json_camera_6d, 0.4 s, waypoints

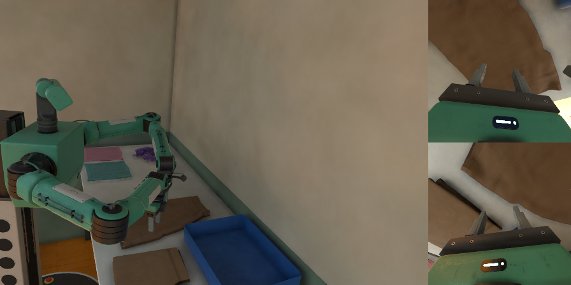R -258 354 1332, -11 94 32, 22 -29 93, 60. L -250 294 1509, -11 94 32, -19 30 -93, 60. Base. Camera 889, 11 -94 -32
{"right": {"position": [-0.258, 0.354, 1.332], "rotation": [-0.969, -0.175, 0.176, 0.221, -0.288, 0.932], "gripper": 0.060}, "left": {"position": [-0.250, 0.294, 1.509], "rotation": [0.976, 0.163, -0.147, -0.191, 0.301, -0.934], "gripper": 0.060}, "base": [0.000, 0.000, 0.000]}

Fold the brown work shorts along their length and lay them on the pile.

{"right": {"position": [-0.233, 0.351, 1.383], "rotation": [-0.778, -0.277, 0.564, 0.619, -0.186, 0.763], "gripper": 0.060}, "left": {"position": [-0.300, 0.281, 1.569], "rotation": [0.780, 0.281, -0.560, -0.617, 0.186, -0.765], "gripper": 0.060}, "base": [0.000, 0.000, 0.000]}
